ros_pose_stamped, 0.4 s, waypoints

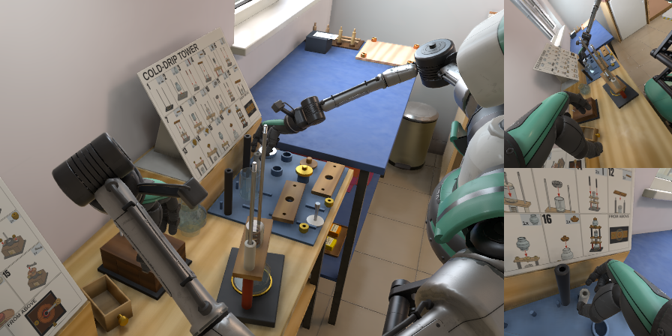R 600 -379 856, 30 36 -89, 77 -64 0, 21, tips 15 22 124, 15 72 125, 6 44 74, -10 40 66, -21 39 60. L 490 298 1100, 0 0 -100, -21 98 0, 66, tips 15 -6 124, 24 -86 125, 6 -87 126, -10 -40 66, -21 -39 60. Base. Camera 186 704 1565, 31 -78 -55, -92 -40 4
right_pose: {position: {x: 0.6003, y: -0.3794, z: 0.8561}, orientation: {x: -0.879, y: -0.413, z: -0.216, w: 0.103}}
right_gripper: {position: 0.0210}
right_thumb: {thumb_x: 0.0151, thumb_y: 0.0216, thumb_z: 0.1243}
right_index: {index_x: 0.0155, index_y: 0.0717, index_z: 0.1252}
right_middle: {middle_x: 0.0061, middle_y: 0.0435, middle_z: 0.0744}
right_ring: {ring_x: -0.0098, ring_y: 0.0403, ring_z: 0.0665}
right_little: {little_x: -0.0214, little_y: 0.0389, little_z: 0.0600}
left_pose: {position: {x: 0.4900, y: 0.2978, z: 1.1000}, orientation: {x: 0.106, y: -0.994, z: -0.001, w: 0.001}}
left_gripper: {position: 0.0655}
left_thumb: {thumb_x: 0.0153, thumb_y: -0.0061, thumb_z: 0.1244}
left_index: {index_x: 0.0240, index_y: -0.0865, index_z: 0.1254}
left_middle: {middle_x: 0.0063, middle_y: -0.0869, middle_z: 0.1257}
left_ring: {ring_x: -0.0099, ring_y: -0.0401, ring_z: 0.0659}
left_little: {little_x: -0.0215, little_y: -0.0387, little_z: 0.0597}
base: {forward: 0.0000, left: 0.0000, turn_left: 0.000}

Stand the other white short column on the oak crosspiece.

right_pose: {position: {x: 0.6000, y: -0.3787, z: 0.8493}, orientation: {x: -0.879, y: -0.414, z: -0.212, w: 0.101}}
right_thumb: {thumb_x: 0.0153, thumb_y: 0.0214, thumb_z: 0.1245}
right_index: {index_x: 0.0152, index_y: 0.0715, index_z: 0.1253}
right_middle: {middle_x: 0.0058, middle_y: 0.0432, middle_z: 0.0749}
right_ring: {ring_x: -0.0098, ring_y: 0.0404, ring_z: 0.0667}
right_little: {little_x: -0.0211, little_y: 0.0389, little_z: 0.0595}
left_pose: {position: {x: 0.4899, y: 0.2978, z: 1.0998}, orientation: {x: 0.106, y: -0.994, z: -0.001, w: 0.001}}
left_thumb: {thumb_x: 0.0155, thumb_y: -0.0060, thumb_z: 0.1244}
left_index: {index_x: 0.0240, index_y: -0.0866, index_z: 0.1255}
left_middle: {middle_x: 0.0063, middle_y: -0.0870, middle_z: 0.1257}
left_ring: {ring_x: -0.0100, ring_y: -0.0401, ring_z: 0.0649}
left_little: {little_x: -0.0212, little_y: -0.0387, little_z: 0.0599}
base: {forward: -0.0004, left: 0.0001, turn_left: 0.000}
